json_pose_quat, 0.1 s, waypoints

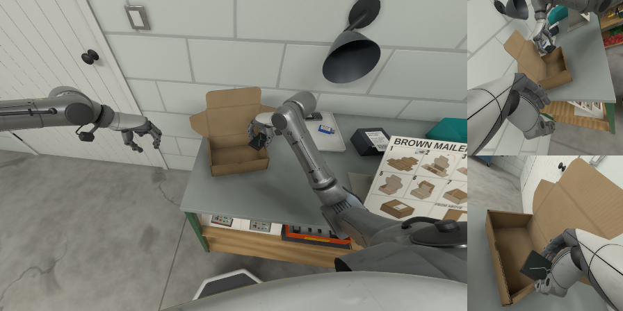R 607 -235 903, 0 -1 -100, 82 57 -1, 46, tips 13 19 134, 25 82 136, 7 82 135, -11 46 61. L 610 177 964, 0 0 -100, -29 96 0, 34, tips 14 -25 134, 25 -76 136, 7 -76 135, -11 -43 72. Base. Head -13 51. Camera 130 -17 1442, 61 -14 -78, -23 -97 0
{"right": {"position": [0.607, -0.235, 0.903], "rotation": [0.001, 0.461, 0.887, -0.004], "gripper": 0.046, "thumb": [0.013, 0.019, 0.134], "index": [0.025, 0.082, 0.136], "middle": [0.007, 0.082, 0.135], "ring": [-0.011, 0.046, 0.061]}, "left": {"position": [0.610, 0.177, 0.964], "rotation": [0.000, 0.145, -0.989, 0.001], "gripper": 0.034, "thumb": [0.014, -0.025, 0.134], "index": [0.025, -0.076, 0.136], "middle": [0.007, -0.076, 0.135], "ring": [-0.011, -0.043, 0.072]}, "base": [0.000, 0.000, 0.000], "head": [-0.228, 0.890]}

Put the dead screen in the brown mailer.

{"right": {"position": [0.620, -0.206, 0.904], "rotation": [0.000, 0.420, 0.908, 0.000], "gripper": 0.032, "thumb": [0.015, 0.044, 0.129], "index": [0.025, 0.069, 0.133], "middle": [0.006, 0.070, 0.132]}, "left": {"position": [0.610, 0.176, 0.965], "rotation": [-0.001, 0.142, -0.990, 0.005], "thumb": [0.015, -0.025, 0.134], "middle": [0.006, -0.075, 0.135]}, "head": [-0.218, 0.888]}
